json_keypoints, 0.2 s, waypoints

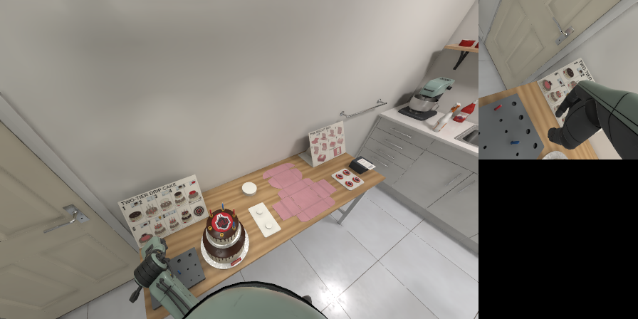R 306 402 998, 24 -13 -96, 47 88 0, 15, tips 19 33 149, 20 80 150, 8 53 89, -13 49 80. Base. Head 13 42. Camera 111 18 1816, 72 17 -67, 22 -97 0
{"arm": {"points": [277.4, 417.2, 1113.4, 298.1, 387.0, 997.8, 314.3, 417.5, 997.9], "thumb": [19.5, 32.8, 148.7], "index": [20.2, 80.4, 150.0], "middle": [7.5, 52.6, 89.2], "ring": [-13.2, 48.6, 79.6]}, "base": [0.0, 0.0, 0.000], "head": [0.224, 0.734]}

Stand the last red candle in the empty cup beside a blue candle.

{"arm": {"points": [192.2, 469.9, 1008.9, 215.9, 443.9, 892.9, 226.7, 475.6, 892.9], "thumb": [19.6, 32.4, 149.4], "index": [20.0, 80.1, 149.9], "middle": [7.4, 52.8, 89.4], "ring": [-13.2, 48.6, 79.7]}, "base": [-0.1, 0.0, -0.001], "head": [0.223, 0.734]}
